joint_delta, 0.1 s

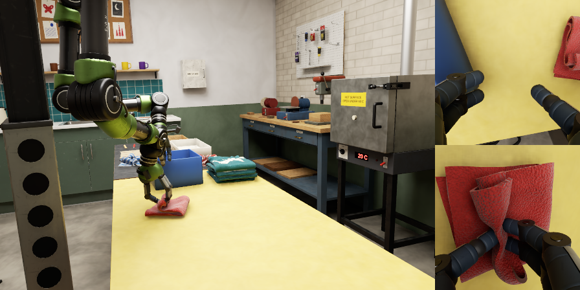R joints -47 -17 89 17 -75 76, 269 -51 842, 34 -21 -92, 75 -53 39, 2, tips 0 -17 143, 12 2 146, -12 1 146. L joints -8 -15 106 37 -102 67, 340 117 952, 10 -2 -100, -55 -84 -3, 52, tips 0 35 146, 12 -34 147, -12 -34 146. Torso joints 840. Base. Camera -111 -1113 1227, 49 86 -17, 86 -50 -4

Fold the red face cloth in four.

R490501493496509508498t500522490i500481489m500481489 L500500500500500500501t500500500i500500500m500500500 B500500500
